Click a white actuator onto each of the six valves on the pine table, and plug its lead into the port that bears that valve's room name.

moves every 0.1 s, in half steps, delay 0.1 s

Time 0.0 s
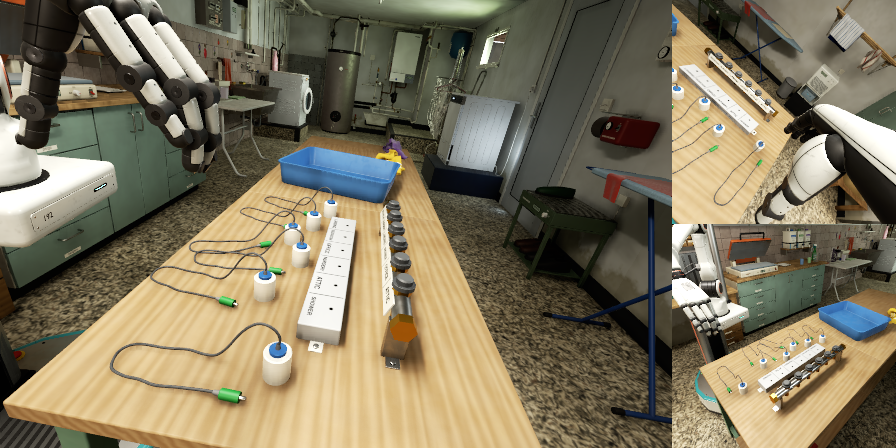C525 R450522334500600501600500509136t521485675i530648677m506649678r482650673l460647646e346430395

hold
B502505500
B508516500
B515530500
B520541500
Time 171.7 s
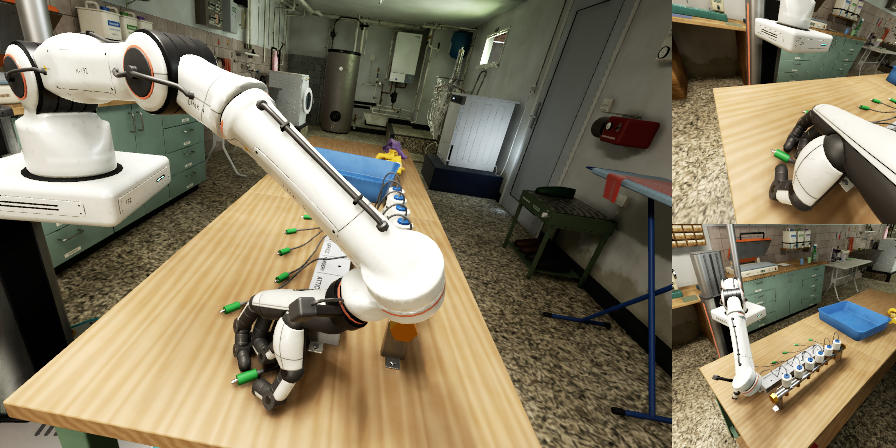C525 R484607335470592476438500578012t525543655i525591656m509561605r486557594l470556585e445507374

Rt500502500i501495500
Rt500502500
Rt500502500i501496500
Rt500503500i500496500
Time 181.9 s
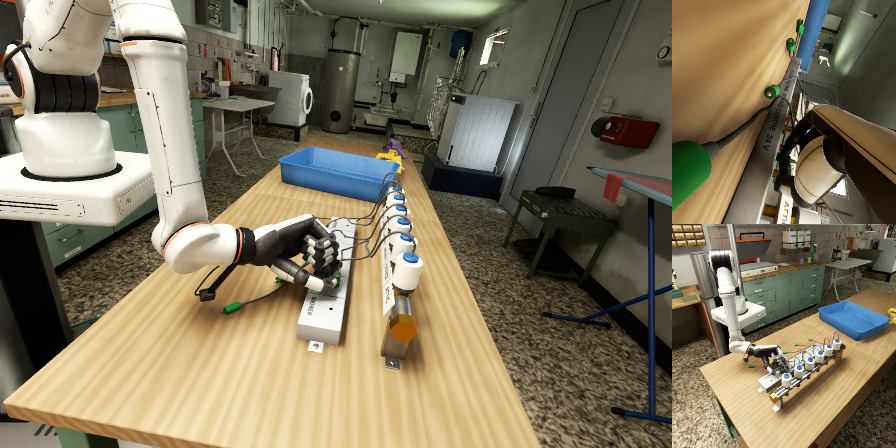C525 R515593386591538483523489597000t521553654i526580656m509565588r485561579l468559572e429467378

R499508499
R499504499
hold
hold
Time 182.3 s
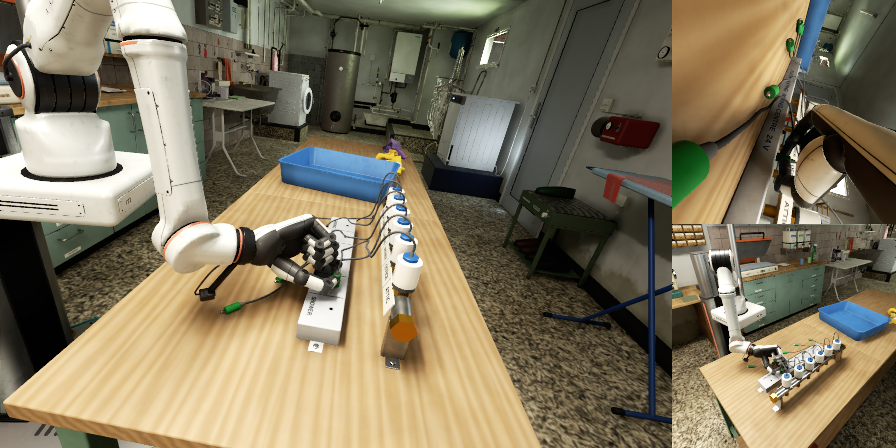C525 R515593387591539483523489597000t521553654i526580657m509565588r485561579l468559572e429467378

hold
R499502499t506523487i505476485m500499502r500500501l500500501
R499500499t504510494i502490493m500498507r500498506l501500504
R499500499t503494501i499506499m500499511r501497512l502497509
R499500499t502488502i498513500m499499514r500499508l502497509
Rt502486503i498513501r500499503l501498506
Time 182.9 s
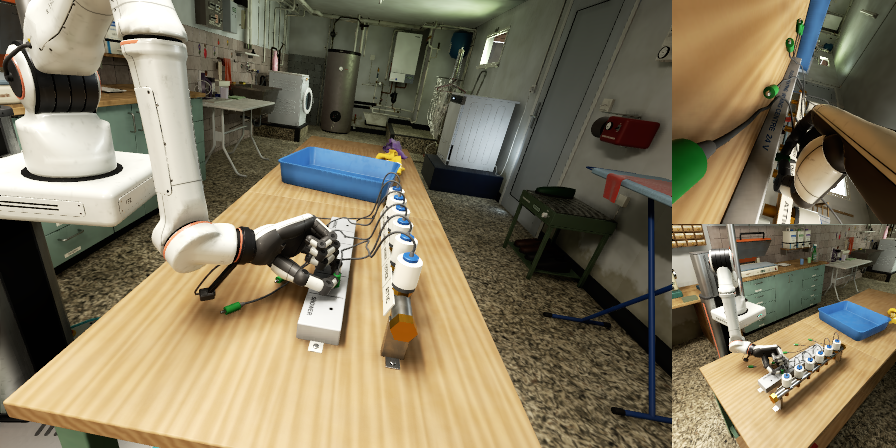C525 R515593386591538483523489597000t523552653i526581656m509563595r486559585l469558577e429467378

Rt500492501m500499505r500500503l500499504
Rt500498499i500502500m500500502
Rt500501499i500499500r500500503
Rr500499502
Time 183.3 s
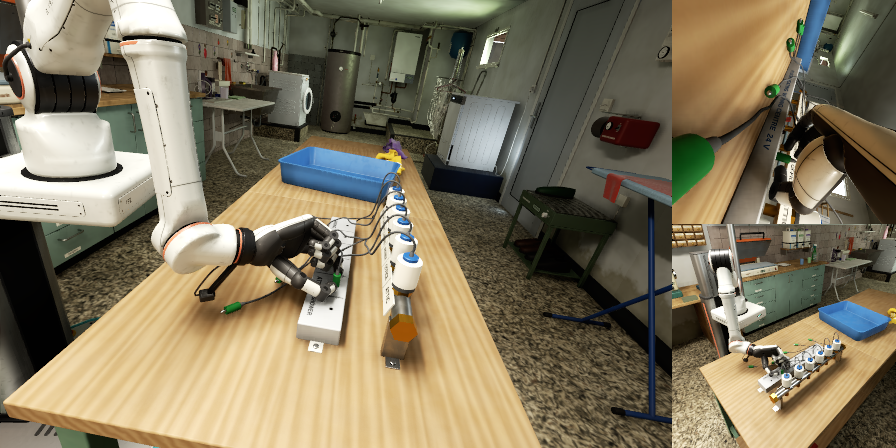C525 R515593386591538483522489597017t524540655i524594657m509562605r486558591l469555584e429467378

R496496501
R474488504
R454480509497496500500
R454478512483484502500
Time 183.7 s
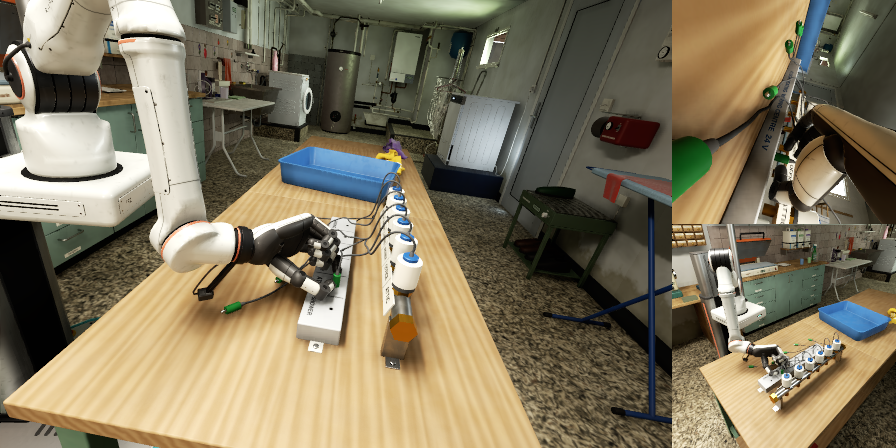C525 R513592387591538483522489597016t524540655i524593657m509562606r486557593l469555584e428466378

R470478511467468502500
R482482510457460500500
R487486509455456500500
R489490512455456500500
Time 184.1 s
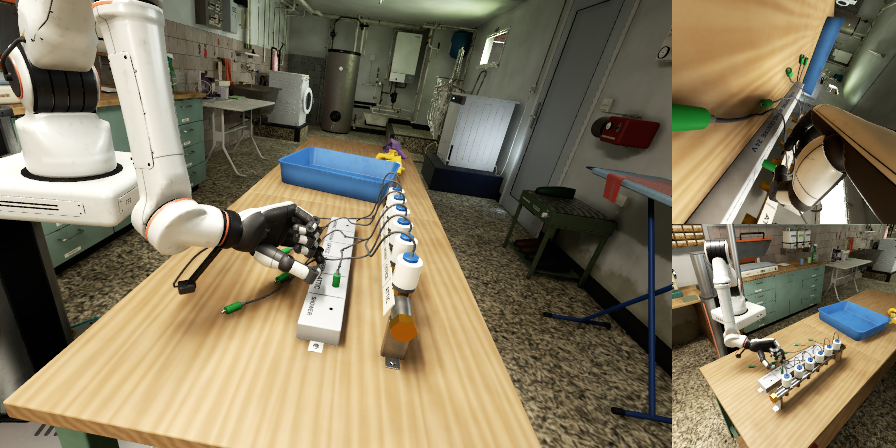C525 R506588390593536496498515599016t524541655i524593657m509562606r486557593l469555584e420456380

R491490511455456500500
R492490512452456500500
R492492512452458500500
R494494514452456497500
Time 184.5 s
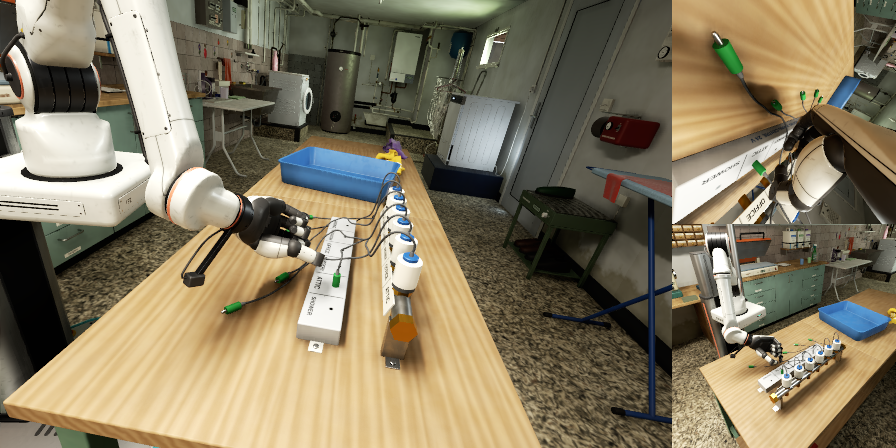C525 R504586393592536513471543585016t524541655i524593657m509562606r486557593l469555584e417451385

R495494512455456497500
R495492512452458497500
R494494514453458496500
R494494514455456495500
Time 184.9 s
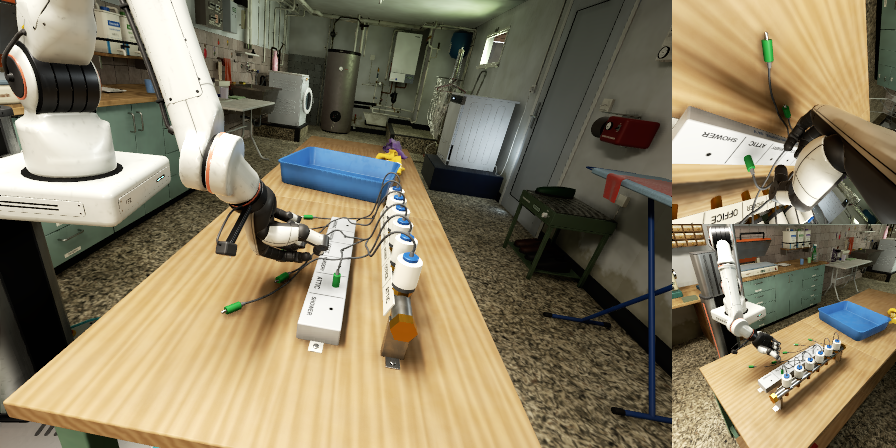C525 R502585397586542530448572546016t524541655i524593657m509562606r486557593l469555584e412445394

R495496512455456495500
R495494512455456495500
R495496515456456493500
R495496515457456490500
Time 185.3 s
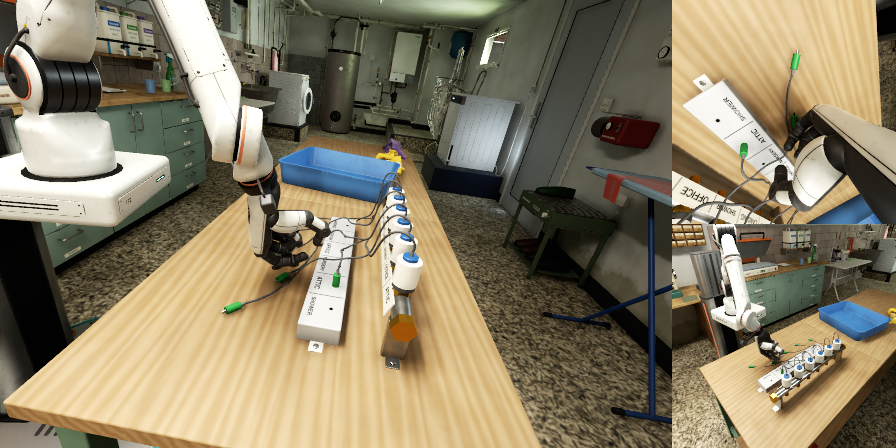C525 R500585400577549542444582507016t524541655i524593657m509562606r486557593l469555584e410442400

R493496517457454490500
R492496515458454489500
R495496515458452489500
R495498515461452489500
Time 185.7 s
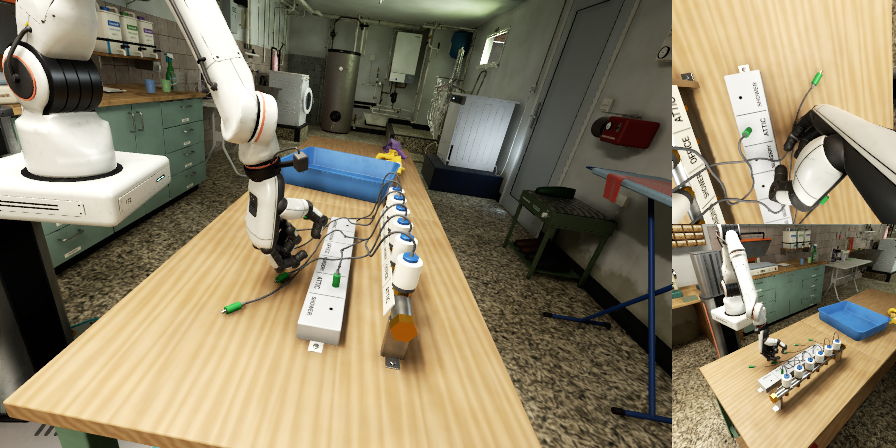C525 R499585403565558550457582462016t524541655i524593657m509562606r486557593l469555584e407439406

R495496515464452487500
R492498515464452487500
R493498517465452485500
R495498515467450484500
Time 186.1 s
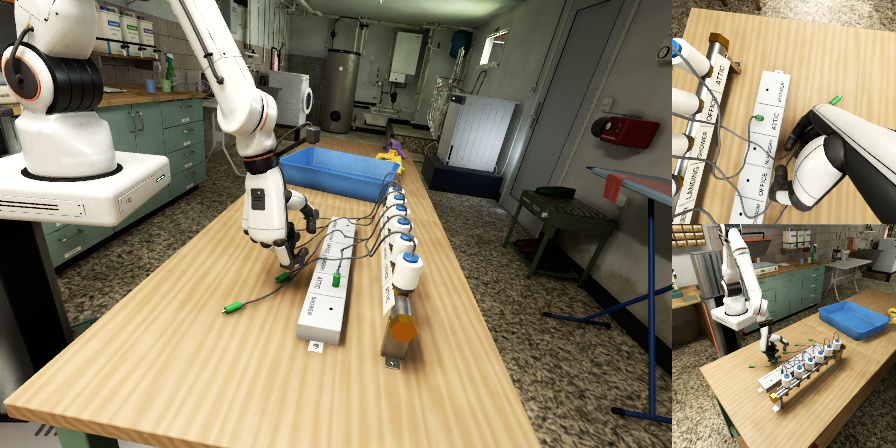C525 R497585407551567554485568429016t524541655i524593657m509562606r486557593l469555584e404437410

R494498514470450484500
R494498514474454486500
R495498512480460486500
R495498512481460485500
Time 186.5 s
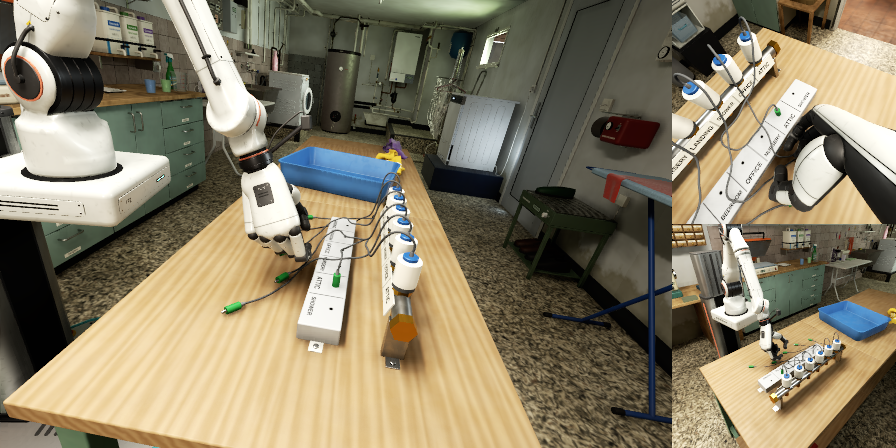C525 R495585410538575555523550416016t524541655i524593657m509562606r486557593l469555584e402436412

R495498515481454482500
R493500517481448482500
R495500518483444481500
R495500518484444479500
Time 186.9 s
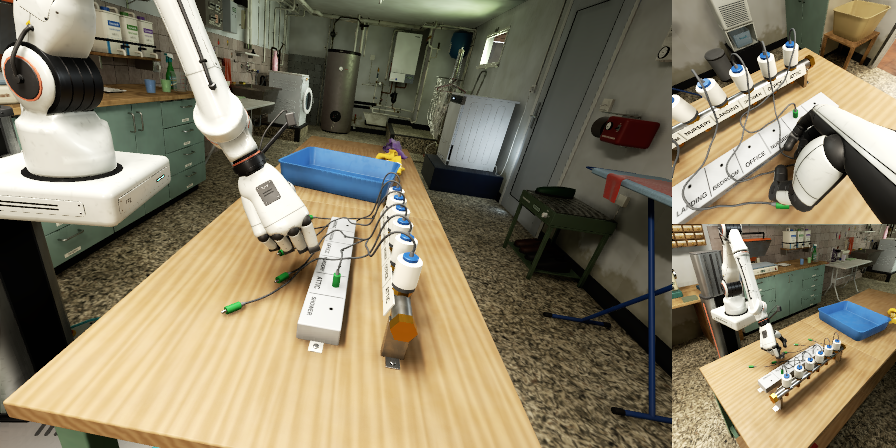C525 R494585414528579554557532424016t524541655i524593657m509562606r486557593l469555584e402436411

R493500519487442479500
R495500518491442478500
R495502518494442478500
R495502518497442479500
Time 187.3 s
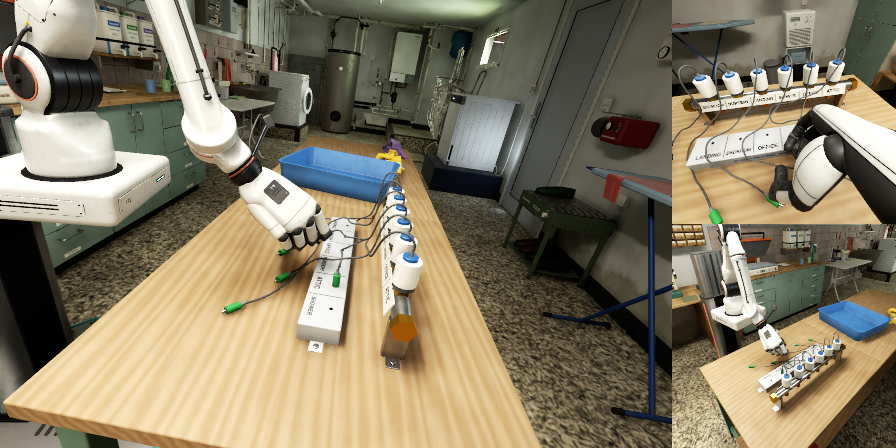C525 R492585419515582556591512459016t524541655i524593657m509562606r486557593l469555584e408440405

R496502517497442479500
R498502515498442480500
R498504515500440479500
R499504514500440479500
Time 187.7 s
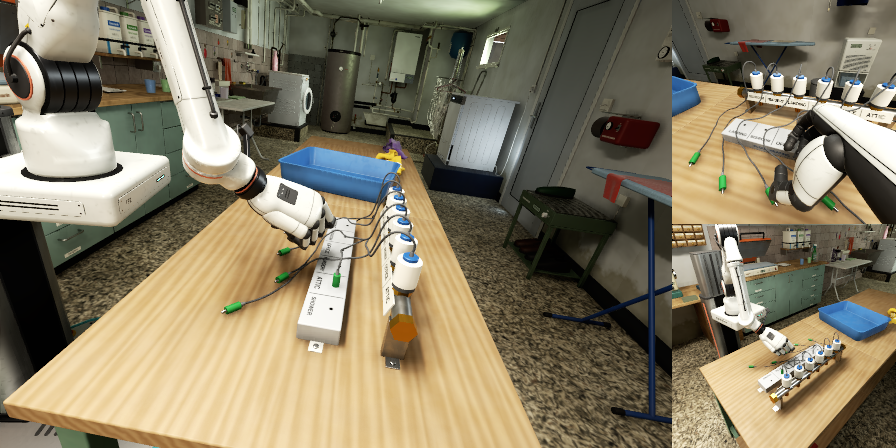C525 R490586424501582557600496503016t524541655i524593657m509562606r486557593l469555584e415445398

R501502513498440480500
R501502513497440481500
R499502514497440481500
R499502514497440484500
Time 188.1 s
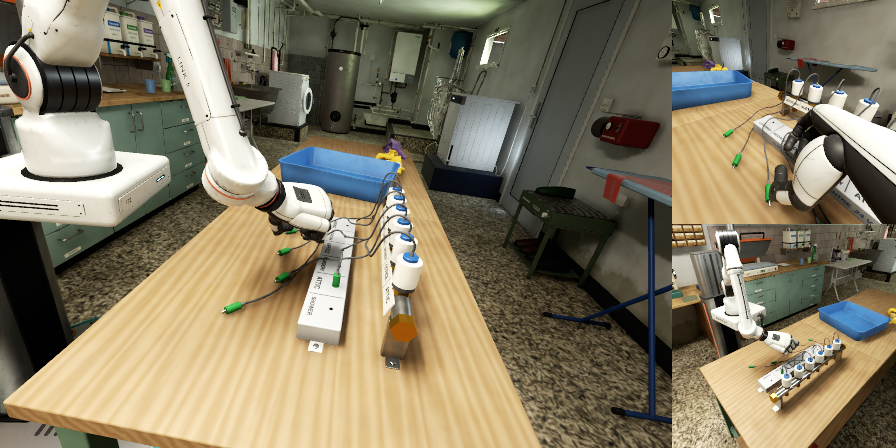C525 R489587427488584553586483548016t524541655i524593657m509562606r486557593l469555584e423453394

R501502513495440486500
R501504513494440484500
R499504514492440485500
R499502514492440488500
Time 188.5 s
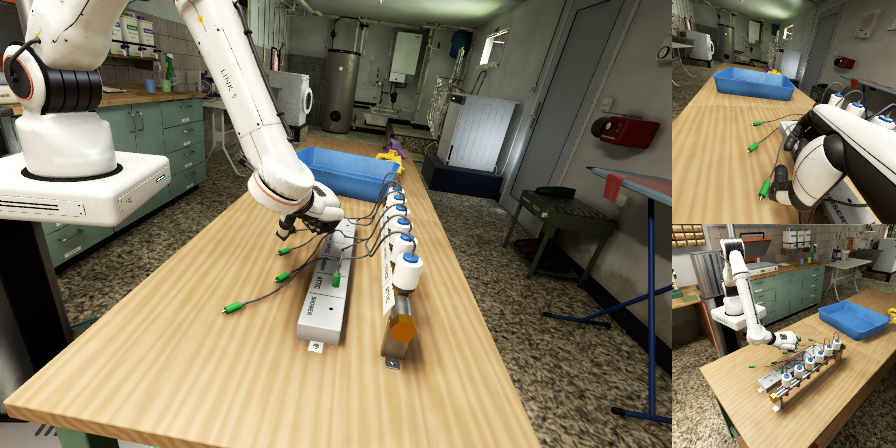C525 R488588429476589540553477582016t524541655i524593657m509562606r486557593l469555584e431459395

R499502514492438488500
R498504513491438490500
R496504514488440492500
R496504514486440494500
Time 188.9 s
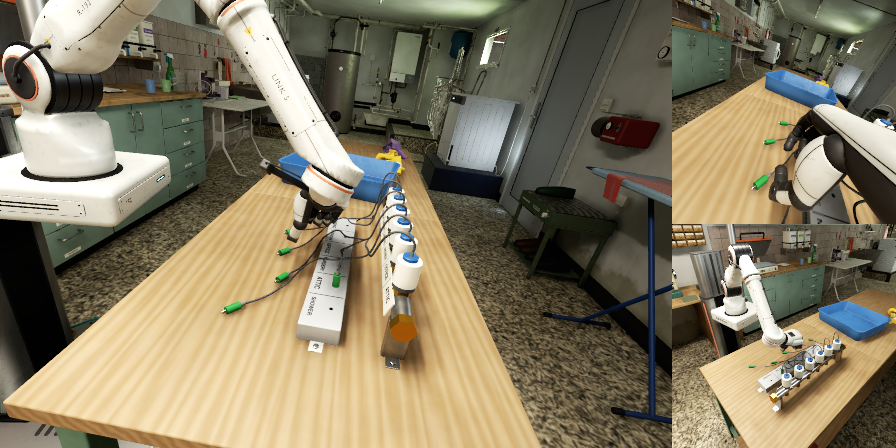C525 R488589431470593521508481598016t524541655i524593657m509562606r486557593l469555584e438465402

R496504514488438495500
R496506514486440496500
R497508511483440499500
R495508510483440502500
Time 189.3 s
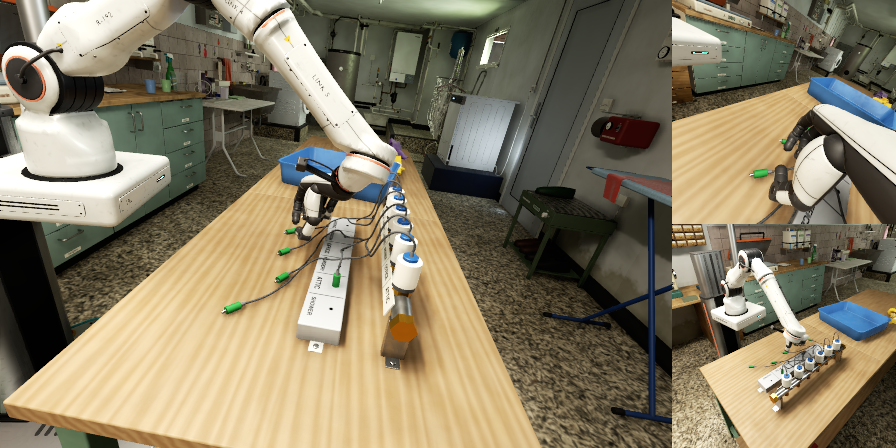C525 R487591432469595500467490594016t524541655i524593657m509562606r486557593l469555584e442469410

R495510510484444503500
R495512507486450505500
R494510503488462505500
R496506501490474504500
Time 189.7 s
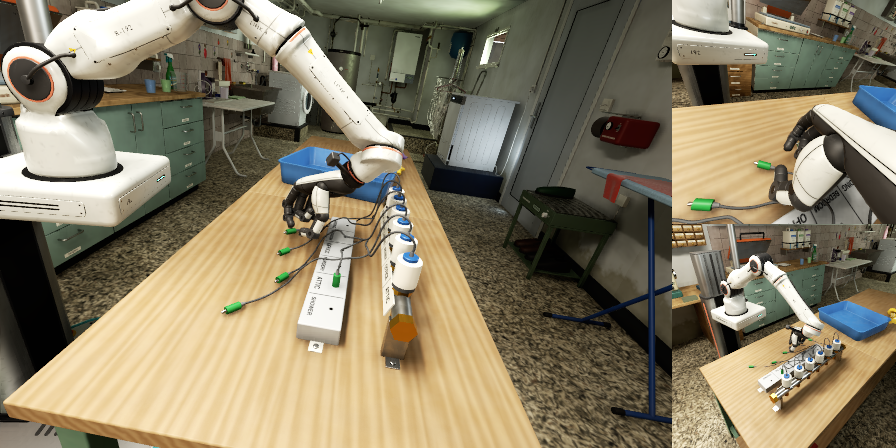C525 R486594433473593474429499570016t524541655i524593657m509562606r486557593l469555584e447477424

hold
hold
hold
hold
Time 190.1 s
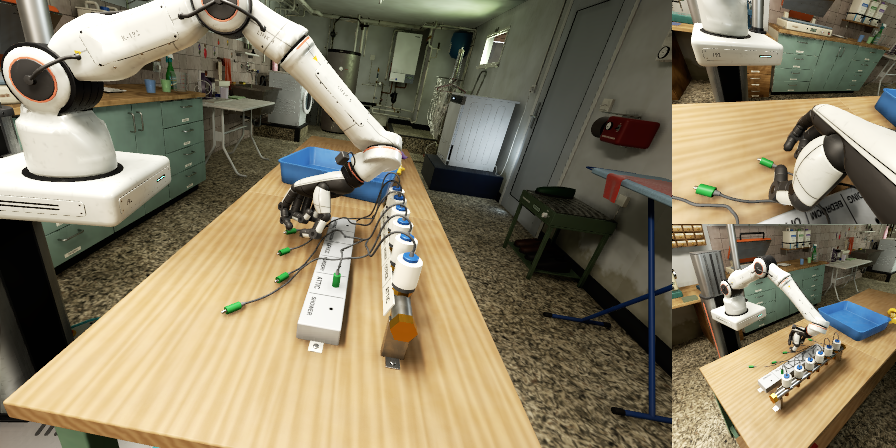C525 R486594432474591468423500564016t524541655i524593657m509562606r486557593l469555584e447477425

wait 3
R497500497
hold
hold
R499498499
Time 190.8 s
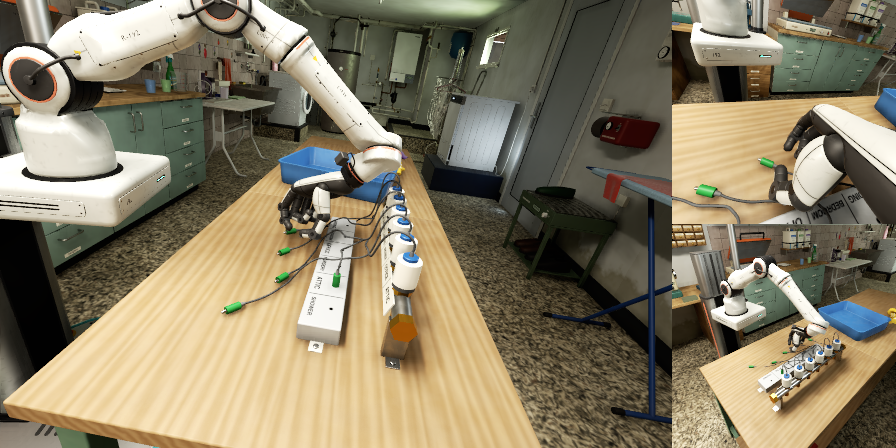C525 R486594432474591469423500564016t524541655i524593657m509562606r486557593l469555584e447477425

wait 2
R492514491
R483536483500502500500
R480548480500504500500
R483546483
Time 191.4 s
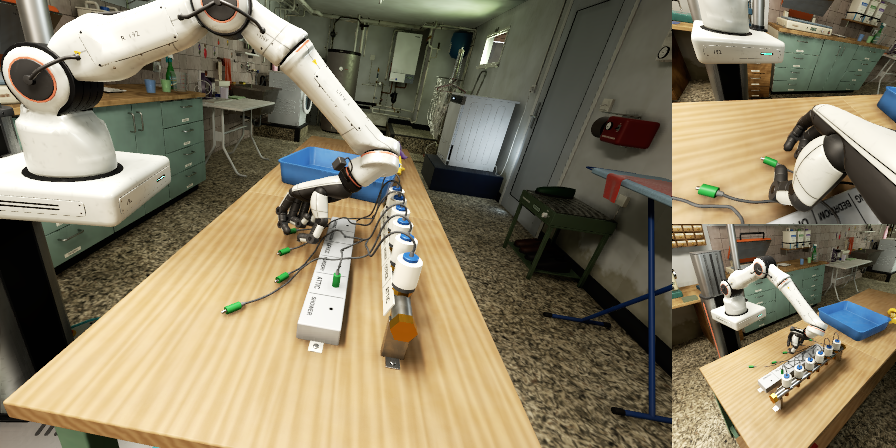C525 R484598430474591469424500565016t524541655i524593657m509562606r486557593l469555584e448478424

R487536488
R492528491501500499500
R496516496
Rt500499500
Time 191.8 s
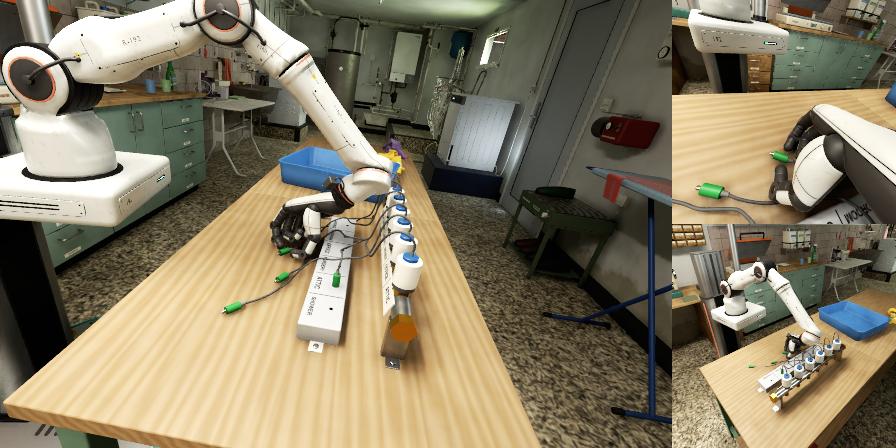C525 R482607428473591469425500566015t525541654i524593656m509562606r486557593l469555584e449482423

Rt500502499i500497499m500500499r500500499l501500499
R497506497t500506498i501493498m500499495r500500496l501501496
Rt500509497i501491497
Rt500508499m500500495r500500496l501501496
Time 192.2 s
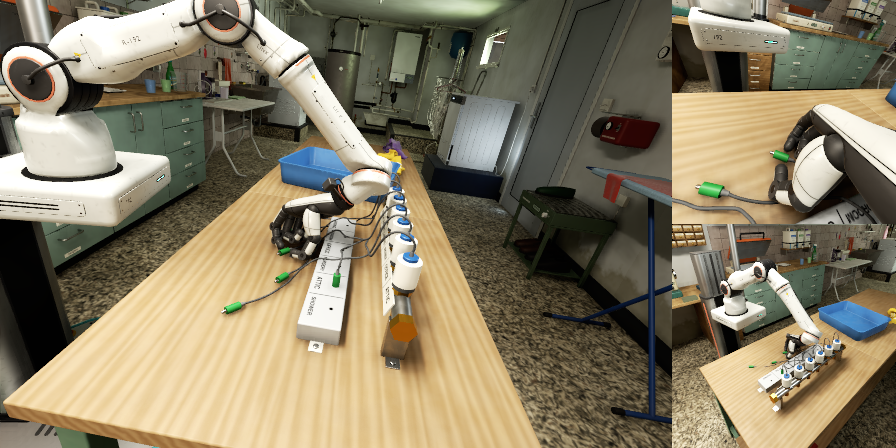C525 R482607427474591469425500566009t525544652i525588654m509561602r486557591l470556582e449482423

R497498500t499503500i500498500m500500495r500500496l501501497
Rt500500502i500500502m500500496r500501496l501501497
Rt500503500i500497500m500500496r500501496l500501497
Rt500505499i501495499m500500496r500501496l500501497
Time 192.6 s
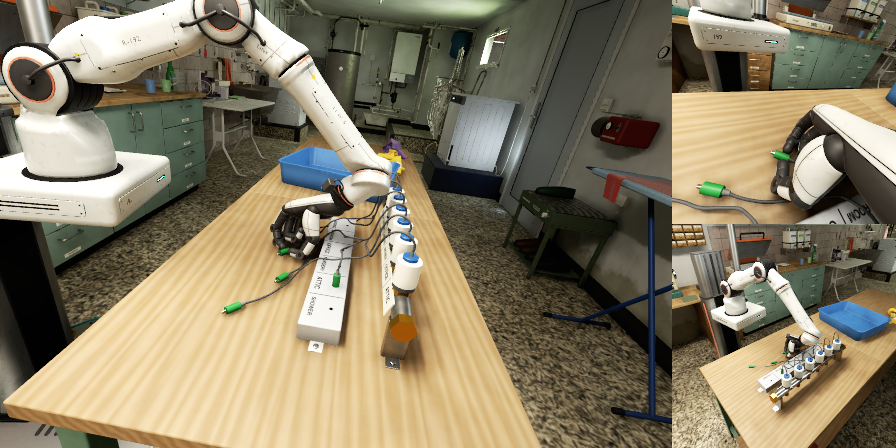C525 R482607427473591469425500566002t525549652i526585654m509561597r486557587l470557578e449482423

Rt500506499i501494499m500500496r500501496l500501497
Rt500504500i501496500m500501496r499501496l500501497
Rt500501501i500499501l500501497
Rm500502498r499502498
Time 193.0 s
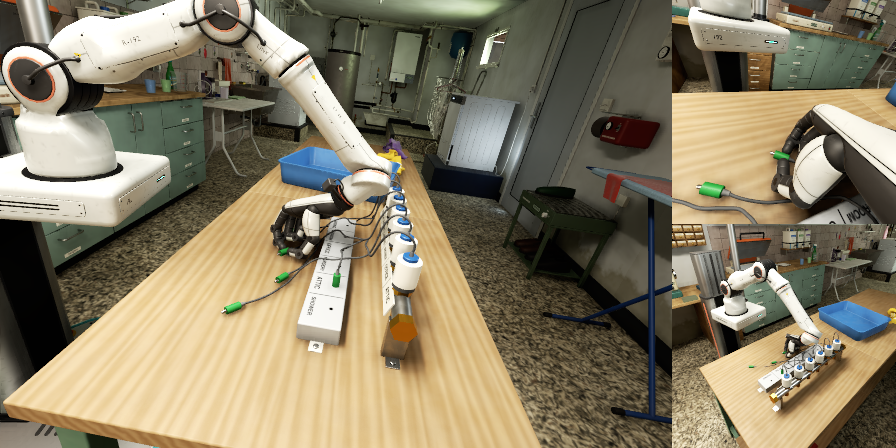C525 R482607427473591469425500566000t525551652i526582655m509561592r486558582l470559574e449482423

Rt500502500i500497499m500502498
Rt500503499i500496498r500502499
Rt500504499i501495498
R497496500t500506498i501494498
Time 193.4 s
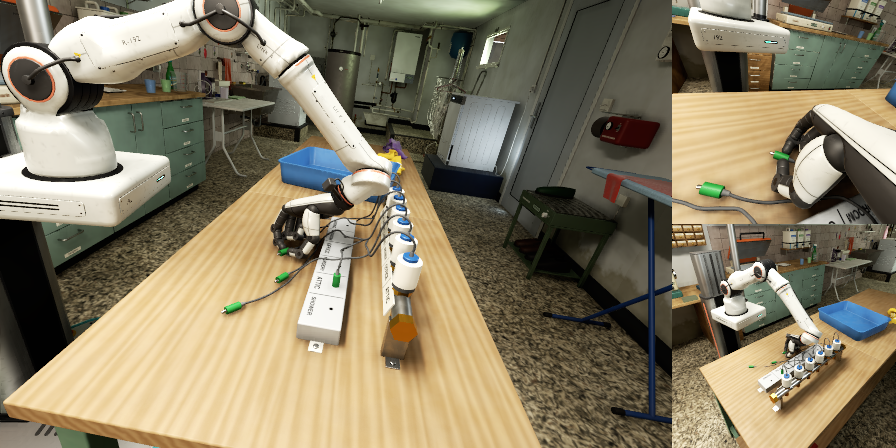C525 R482607427473591469425500566000t525551653i526582655m509564589r486560580l469559572e449481423

R497492500
R499484499
R499478499t500503499i500497499
R499472499t500502500
